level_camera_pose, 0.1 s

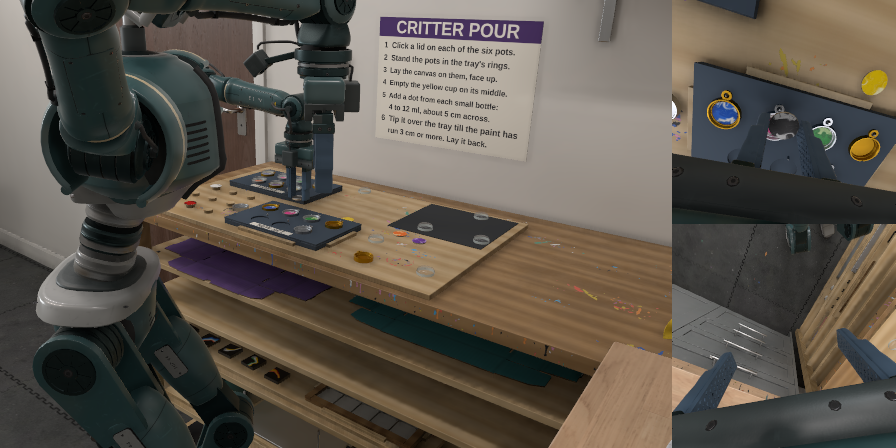R -14 198 760, 0 100 0, -5 0 100, 110. L -82 425 1400, 0 100 0, 83 0 -56, 31. Base. Camera 500, 1 34 94, 100 -2 0
R496550440500600500495500600110 L480606600500600500583500444031 B500500500

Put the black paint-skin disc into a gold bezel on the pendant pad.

R497550440 L490607589500600500567500426028
